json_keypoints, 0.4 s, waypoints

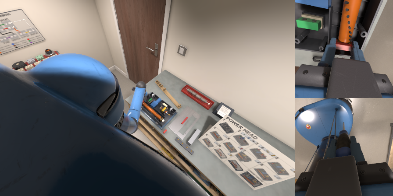R 139 -219 797, 0 0 -100, -9 -100 0, 30. L 428 450 886, 0 0 -100, -100 2 0, 36. Base. Head 44 56. Camera 81 50 1727, 40 39 -83, 70 -72 0
{"right": {"points": [139.2, -219.2, 917.4, 141.6, -194.4, 797.4, 137.3, -243.9, 797.4]}, "left": {"points": [427.7, 450.6, 1005.6, 399.5, 450.8, 885.7, 455.5, 449.7, 885.6]}, "base": [0.0, 0.0, 0.000], "head": [0.769, 0.975]}

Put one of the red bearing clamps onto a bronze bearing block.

{"right": {"points": [139.3, -219.5, 917.2, 140.5, -209.3, 797.3, 138.7, -229.4, 797.2]}, "left": {"points": [427.6, 450.7, 1006.4, 392.6, 451.7, 886.2, 463.6, 450.3, 886.5]}}
